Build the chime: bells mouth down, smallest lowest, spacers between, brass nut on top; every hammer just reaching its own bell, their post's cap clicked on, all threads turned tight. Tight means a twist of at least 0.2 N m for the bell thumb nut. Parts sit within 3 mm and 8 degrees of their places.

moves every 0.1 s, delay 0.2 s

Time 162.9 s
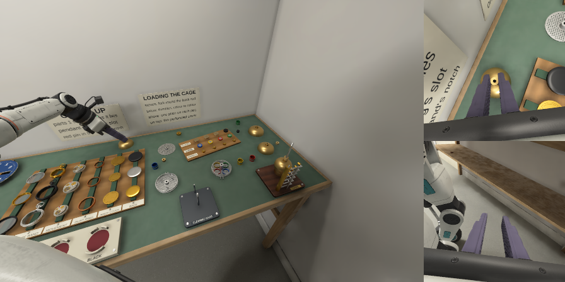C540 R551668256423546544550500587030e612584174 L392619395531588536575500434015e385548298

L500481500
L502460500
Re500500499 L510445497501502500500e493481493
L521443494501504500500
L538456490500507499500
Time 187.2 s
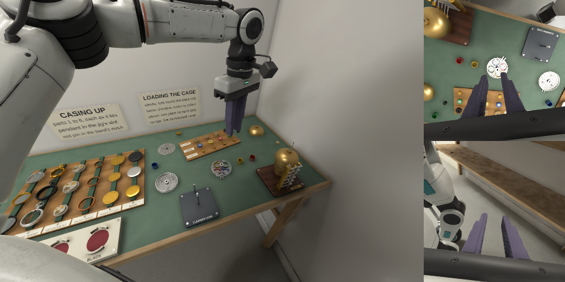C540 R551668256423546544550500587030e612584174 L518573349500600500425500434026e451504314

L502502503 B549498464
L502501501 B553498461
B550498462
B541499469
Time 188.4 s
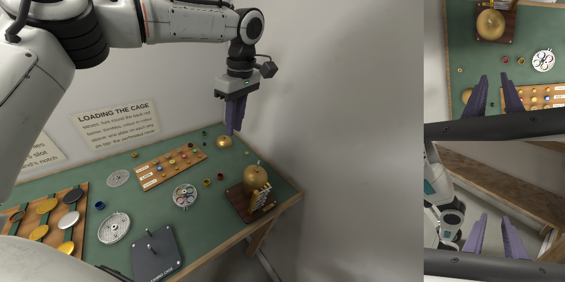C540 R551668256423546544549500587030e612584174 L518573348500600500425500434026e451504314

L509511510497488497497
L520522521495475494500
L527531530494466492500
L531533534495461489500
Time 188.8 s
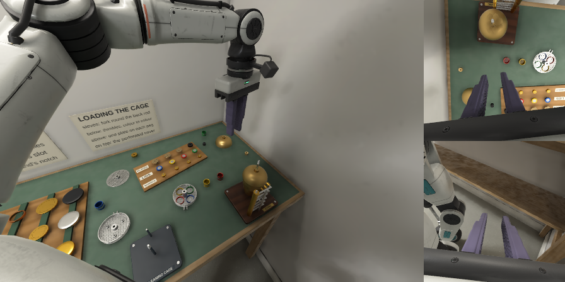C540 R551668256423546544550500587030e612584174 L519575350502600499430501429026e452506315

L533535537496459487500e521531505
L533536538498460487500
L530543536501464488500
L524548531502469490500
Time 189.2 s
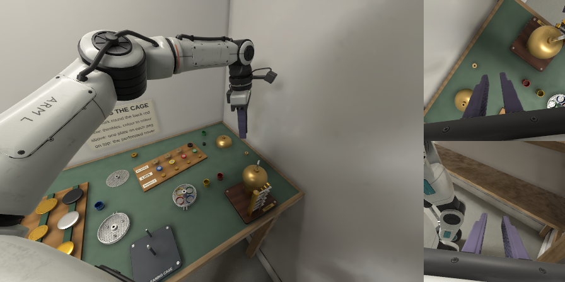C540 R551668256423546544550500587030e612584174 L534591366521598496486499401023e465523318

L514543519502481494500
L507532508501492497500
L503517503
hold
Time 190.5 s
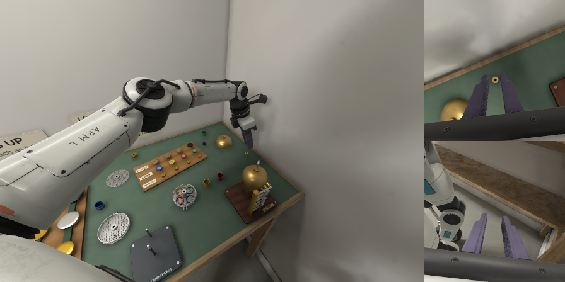C540 R551668256423546544550500587030e612584174 L542612377532594508524500403023e469536319

L499525500501500500500
L500530500
L500526500
L500517500e505508498
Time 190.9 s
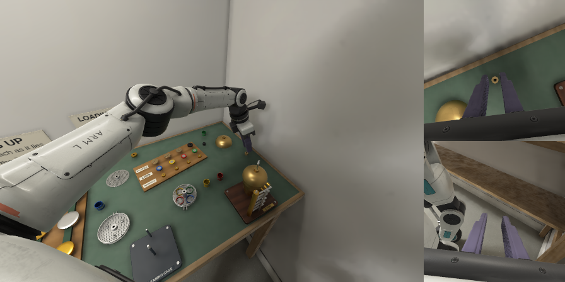C540 R551668256423546544550500587030e612584173 L542619377532594508524500403023e469539319

L500507501500500500477
hold
L500501499
hold
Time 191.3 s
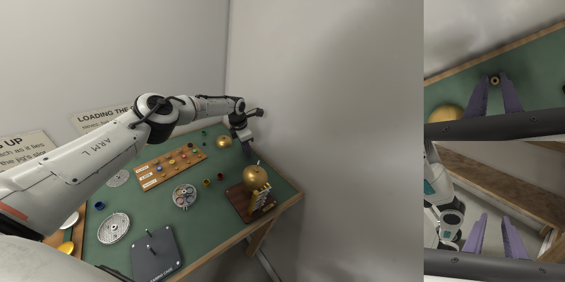C540 R551668256423546544550500587030e612584174 L542626377532594508524500403023e471543318

hold
hold
L500497500
L500481500
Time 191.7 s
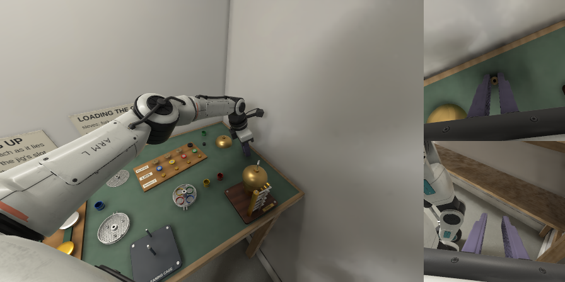C540 R551668256423546544550500587030e612584174 L542626377532594508524500403014e470543318

L500463499500501500500
L499449493500505500500
L497445483500510500500e481460502
L494449469499519500500
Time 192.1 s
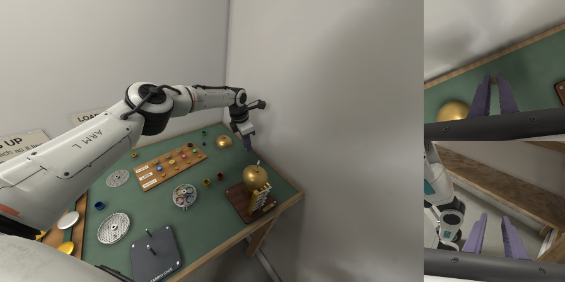C540 R551668256423546544549500587030e612584174 L542615376533594508522501403014e468538319

L492457456499527500500
L490466447499532500500
L489473442499535501500e476480498
L489476441499537501500e482484497
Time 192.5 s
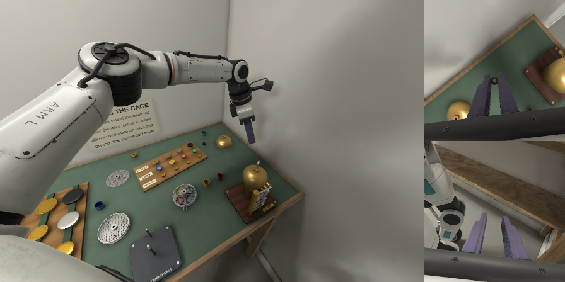C540 R551668256423546544549500587030e612584174 L539592358534594496485501401014e454519320

L489478443499536501500e486488497
L490482453498530500500e491492498
L492487465498522500500
L495492478499514501500
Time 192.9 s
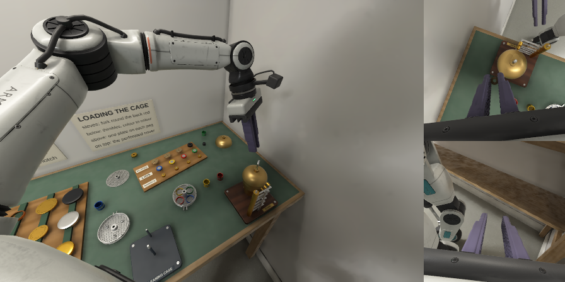C540 R551668256423546544549500587030e612584174 L534583337528594482442501418014e448514319

L498496486500508501500
L499498493500504500500
hold
L500500501499500500500
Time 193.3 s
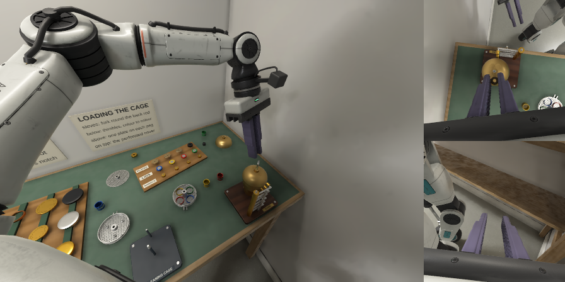C540 R551668256423546544550500587030e612584174 L532580328523594477428501431014e446512318

hold
hold
L507501493
L512502488
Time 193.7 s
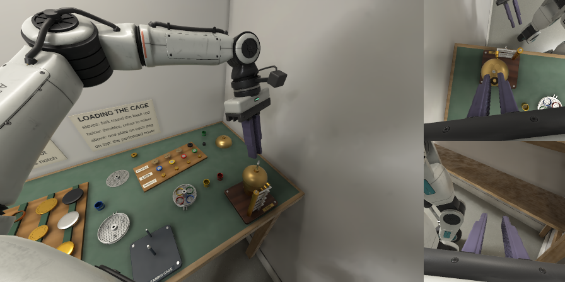C540 R551668256423546544550500587030e612584174 L532580328523594476428500431014e447512318

L510503491
L504505497
L500508500
L499509501
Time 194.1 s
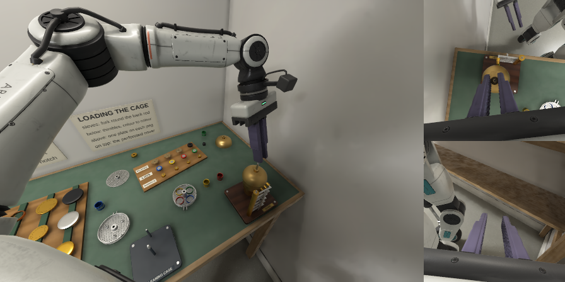C540 R551668256423546544550500587030e612584174 L536581325523594476428500431014e449512318

L500506500
hold
L500500500
hold
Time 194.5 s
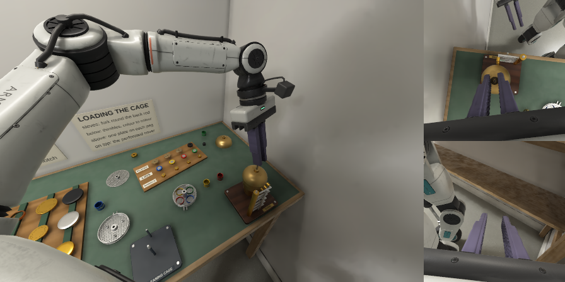C540 R551668256423546544550500587030e612584174 L536584325523594476428500431014e449514318

L500502500
L500513500
L500524500
L500520500
L500509500500500500510
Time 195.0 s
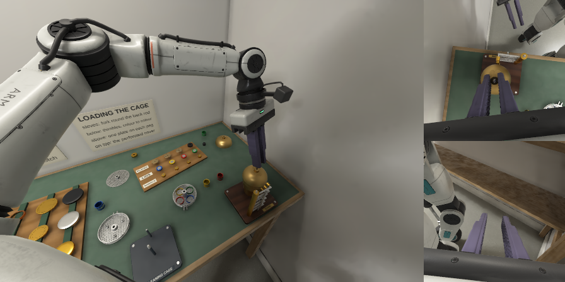C540 R551668256423546544550500587030e612584174 L536588325523594476428500431014e449515319

L500502500
hold
hold
hold
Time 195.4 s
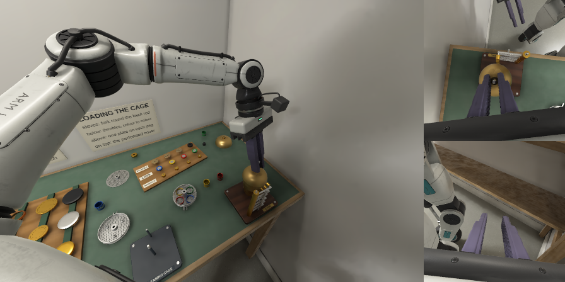C540 R551668256423546544550500587030e612584174 L536591325523594476428500431014e449517320

hold
L500497500
L500481500e500488496
L499465504500498500500e498482494
L495467520500490499500e492487496
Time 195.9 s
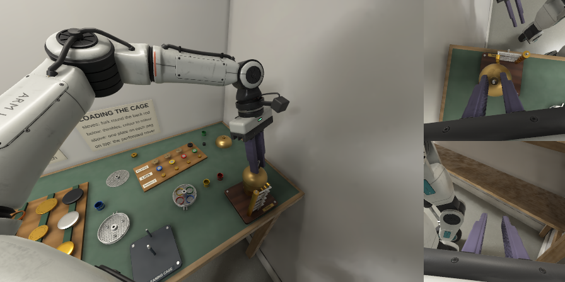C540 R551668256423546544550500587030e612584174 L536591325523594476428500431024e449517320

L491481538499480498500e487496499
L487500551498474497500e484504502
L486514557498471497500e485511504
L486520559498470496500e487514505
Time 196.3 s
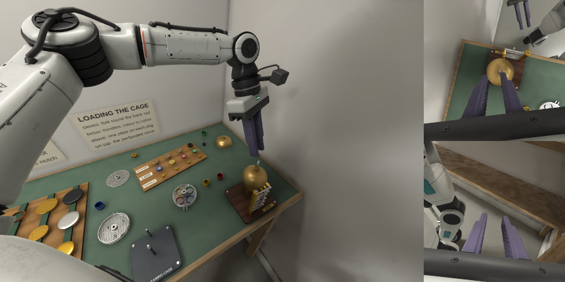C540 R551668256423546544549500587030e612584174 L534579334528594479439501420024e446512318

L486521559499469496500
L485521559500469496500
L484520560501470496500
L484520561501470497500
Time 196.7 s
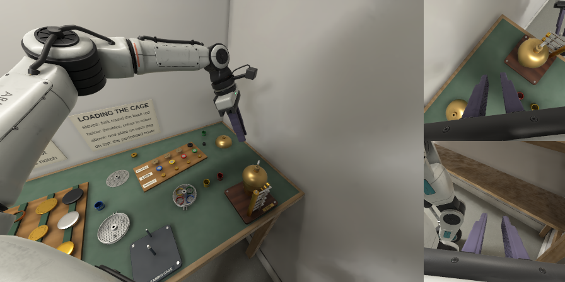C540 R551668256423546544550500587030e612584173 L528586359540591492480500402024e441518320

L485521559501470497500e508514503
L486526554502472497500e511515503
L487530547502476497500e511519502
L492529529502485498500
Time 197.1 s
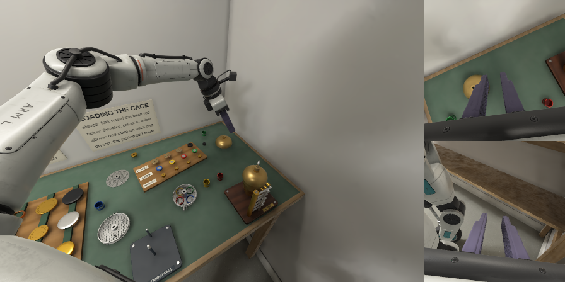C540 R551668256423546544550500587030e612584173 L521595385544589511526499403024e442525322

L498525512
L501514503501499500500
hold
hold
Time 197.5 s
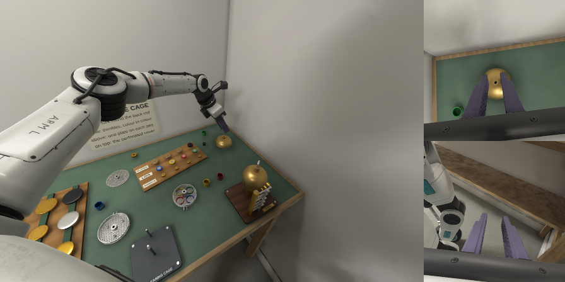C540 R551668256423546544550500587030e612584173 L517609398542588522547500412024e446533323

hold
L500509499
L500518499
L500521499
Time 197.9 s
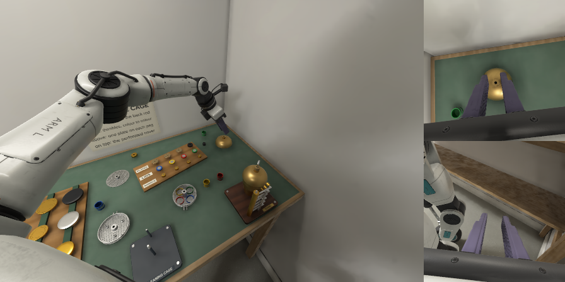C540 R551668256423546544550500587030e612584174 L517609399542588523548500412024e446533323

L500518500
L500512500
L500506500500499500475
hold
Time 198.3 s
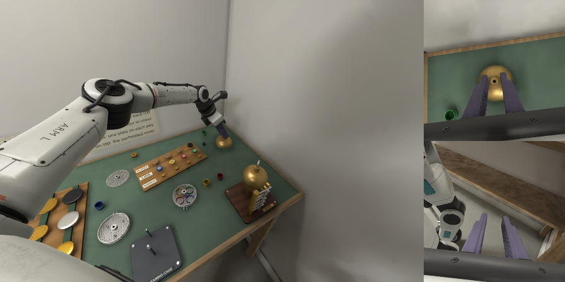C540 R551668256423546544550500587030e612584174 L517617398542588523548500412024e446538323

hold
hold
L500498500
L500483500
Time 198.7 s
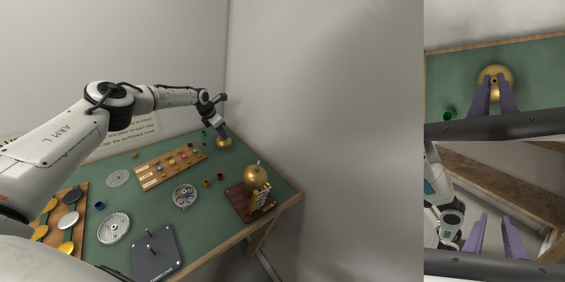C540 R551668256423546544550500587030e612584174 L517618398542588524549500413015e447539323

L501463499500501500500
L502447492500505500500e492468497
L503443483500510500500e489466496
L506449469500518500500e483472495
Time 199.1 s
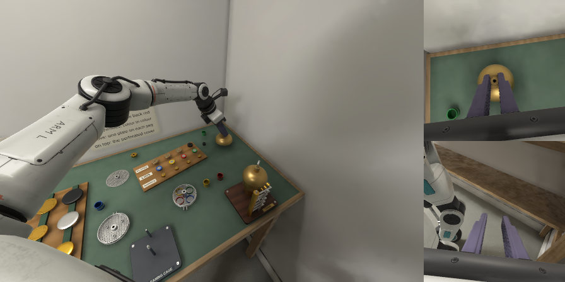C540 R551668255423546544550500587030e612584173 L517611398542588523548500412015e445534323

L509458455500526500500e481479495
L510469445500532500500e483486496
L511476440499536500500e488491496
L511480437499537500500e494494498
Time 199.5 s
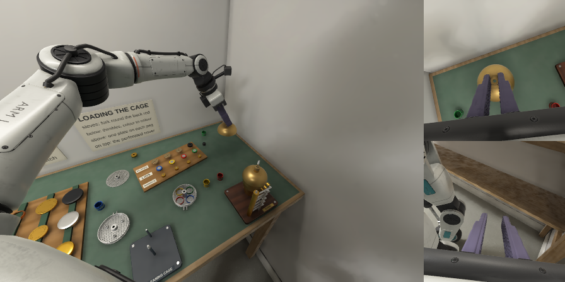C540 R551668256423546544549500587030e612584173 L520587382547588509518501402015e437520321

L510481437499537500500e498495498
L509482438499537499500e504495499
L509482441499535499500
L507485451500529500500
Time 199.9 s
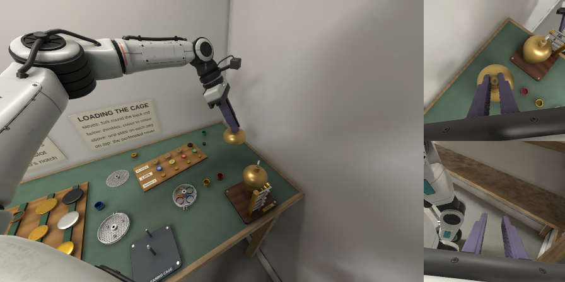C540 R551668256423546544550500587030e612584173 L523580359545588487471500404015e435518320

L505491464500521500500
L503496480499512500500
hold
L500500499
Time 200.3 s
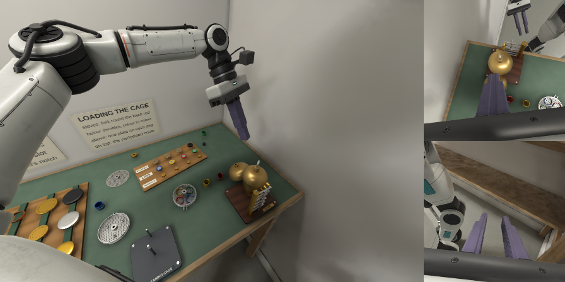C540 R551668256423546544549500587030e612584174 L526573338536588469433501425000e438516320

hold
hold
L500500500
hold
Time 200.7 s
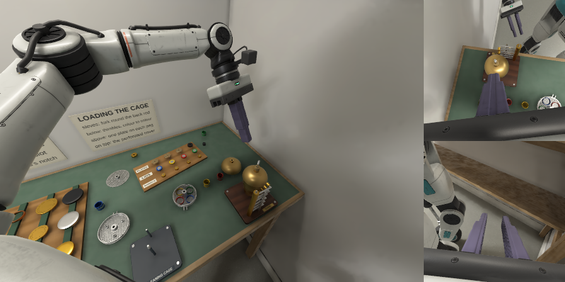C540 R551668256423546544550500587030e612584174 L527573336535588467431500428000e439516320

L499506503502502502540
L497521512506505506540
L494537521510508510540
L493549528514511512540
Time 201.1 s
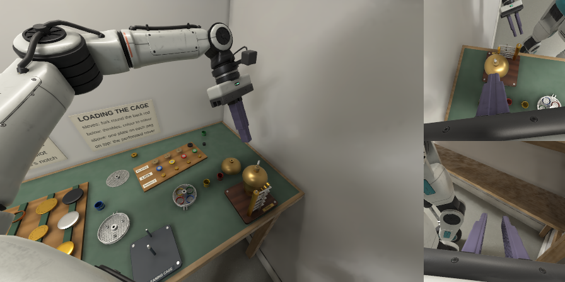C540 R551668256423546544550500587030e612584174 L526575337532589468429501430000e442517320

L492554532516513513536e531511501
L492554533517512513500e527511499
L493547530517511511500e521511499
L495534522513509507500e515509500
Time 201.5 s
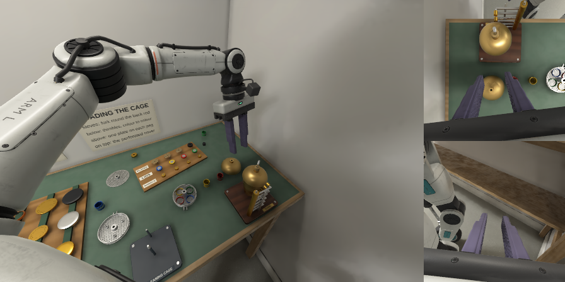C540 R551668256423546544550500587030e612584174 L523596349511598484418500443046e454522320

L498521513508505504500
L499509506504502502500
hold
hold
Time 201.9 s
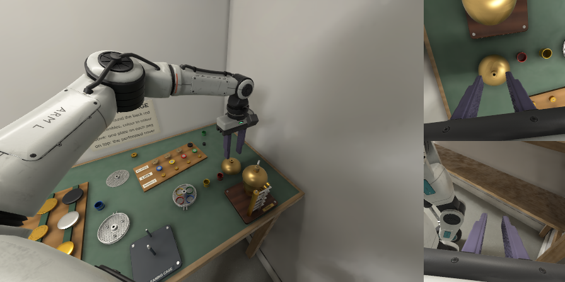C540 R551668256423546544550500587030e612584173 L521609357500600499412500452046e458525320

L500509500500500499480
L501518500
L500521500500499500500
L500518500
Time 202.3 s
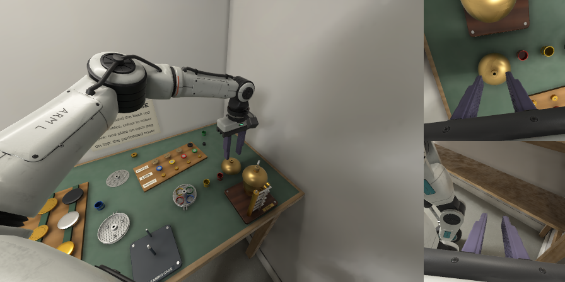C540 R551668256423546544550500587030e612584174 L521611358500600500412500452046e458526320

L500512500
L500505501500500500468
hold
L500501500
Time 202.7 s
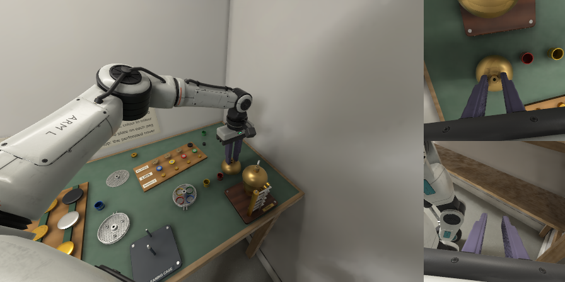C540 R551668256423546544550500587030e612584174 L521619358500600500413500451026e459530321

hold
L500497500
L500479500
L501457499e496475496
L503441494e495466493
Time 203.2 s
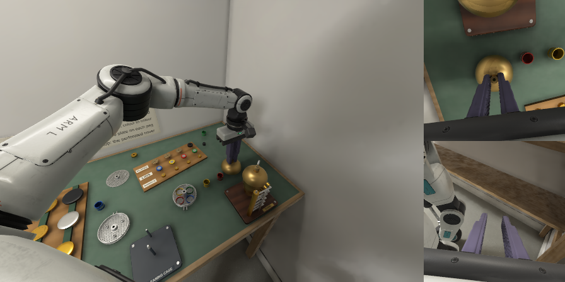C540 R551668255423546544550500587030e612584173 L521616358500600500413500451015e458529321

L504436488e496466492
L509439477500500500500e497467490
L513446466e499468488
L513456463
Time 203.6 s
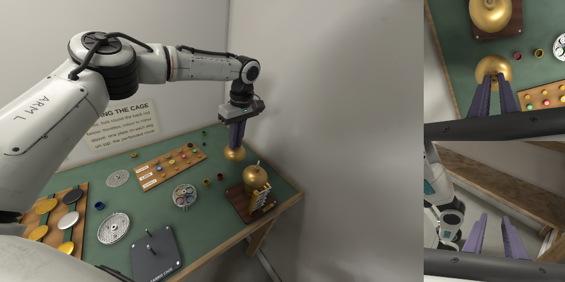C540 R551668255423546544550500587030e612584173 L522593354500600500413500451015e457518319

L512466468
L508479478
L505488487
L502494494
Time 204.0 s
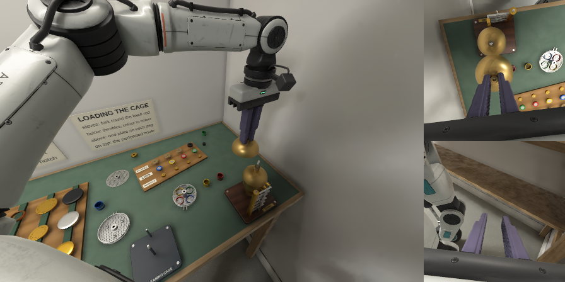C540 R551668256423546544549500587030e612584174 L528575340500600500413500452015e457506314

hold
hold
hold
hold
L507500489
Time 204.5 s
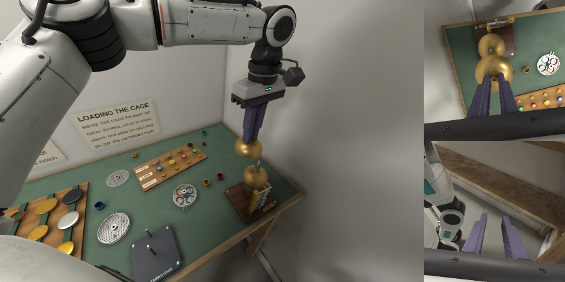C540 R551668256423546544550500587030e612584173 L529573337500600500413500451015e457505313

L513500478
L515503474
L513507477e510495495
L508515486
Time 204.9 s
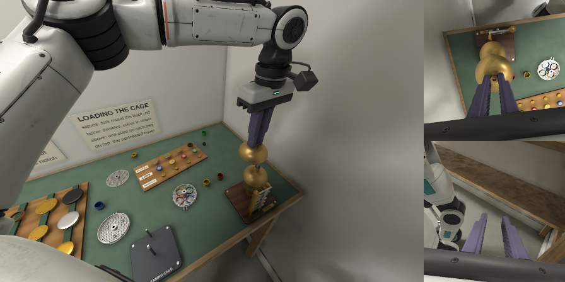C540 R551668256423546544550500587030e612584174 L533574330500600500413500451015e460504312

L503520495500500500500
L500516499
L500508500
L500506500
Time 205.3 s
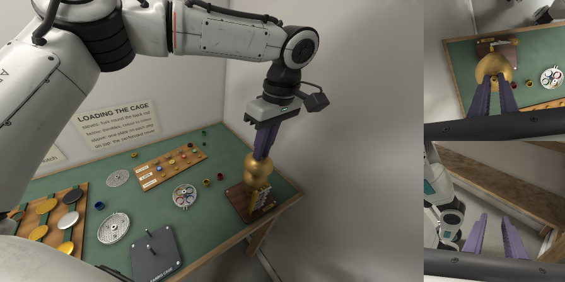C540 R551668255423546544550500587030e612584173 L535581326500600500413500452015e462505312

L500507500
L500506501
hold
hold
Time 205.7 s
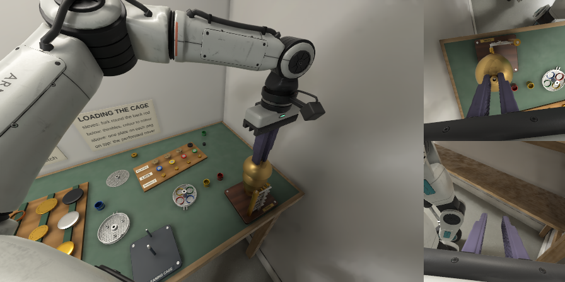C540 R551668256423546544550500587030e612584174 L535584326500600500413500452015e462506313

hold
L500508500
L500515500
L500513501
L500506501500500500510
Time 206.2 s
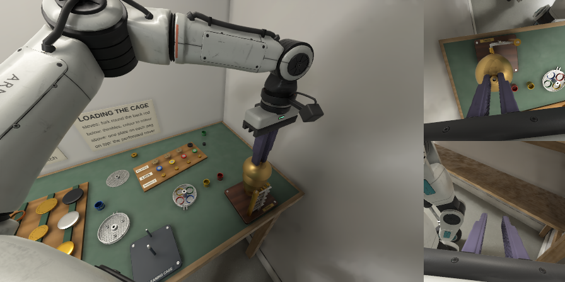C540 R551668256423546544550500587030e612584174 L535587326500600500413500452015e462508314

hold
hold
hold
L500497500
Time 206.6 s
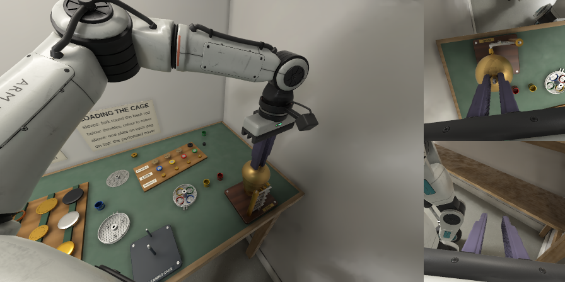C540 R551668256423546544550500587030e612584174 L535589326500600500412500452015e462509314

L496481501500502500500
L488467504499507500500e486487497
L469474511498518499500e468491503
L451489517496528499500e452503509
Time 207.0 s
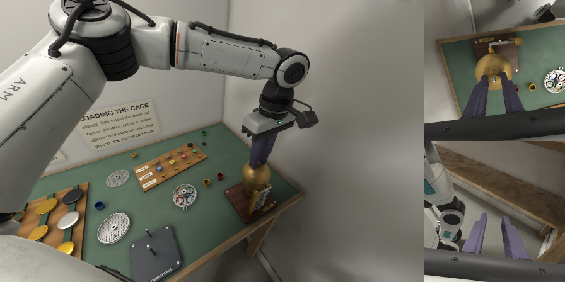C540 R551668256423546544550500587030e612584173 L534586326500600500412500453025e461508313

L441500521495532499500e447511510
L439505521495533500500e450514506
L439506520495534501500e456515503
L439506521495534502509e461515501
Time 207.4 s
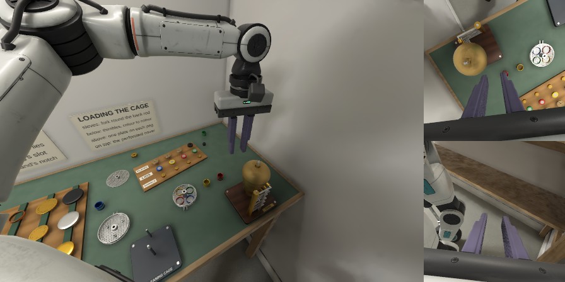C540 R551668256423546544550500587030e612584173 L516579333501600495401501487025e443508316

L438506522495534502500e466513499
L438506522495534503500e470513497
L438506522496533503500e474511496
L438506523497533504500e475509494
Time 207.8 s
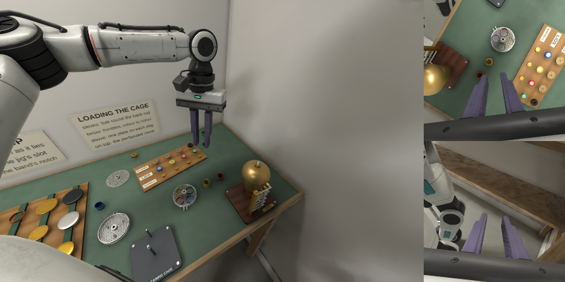C540 R551668256423546544550500587030e612584174 L489582343496599488407501537025e424514317

L437506524497534504500e478507494
L437506524497534505500
L438505524498534505500
L438505525499534505500
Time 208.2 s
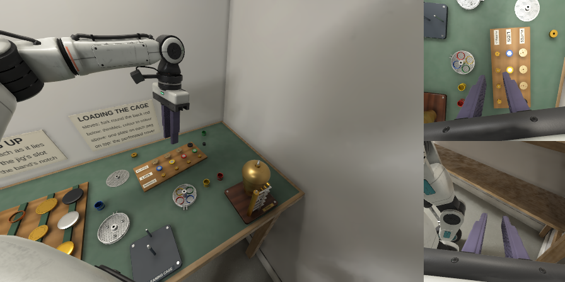C540 R551668256423546544550500587030e612584174 L458585354484598488441501581034e410519313

L438506525499534506500e477506488
L439508525499534506500e478504487
L442515525500532505500e477507486
L448525523501529504500
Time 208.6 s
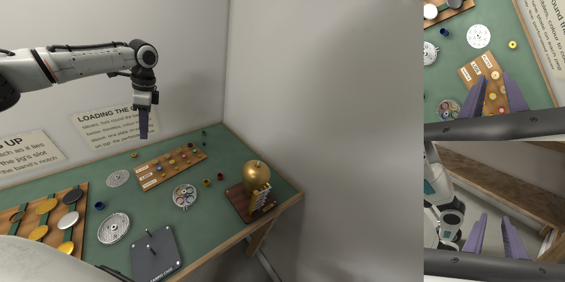C540 R551668256423546544550500587030e612584174 L434587363474596495482501598034e402522310

L464541517501521504500
L480552510501513503500
L492546505501506501500
L498532501501502500500
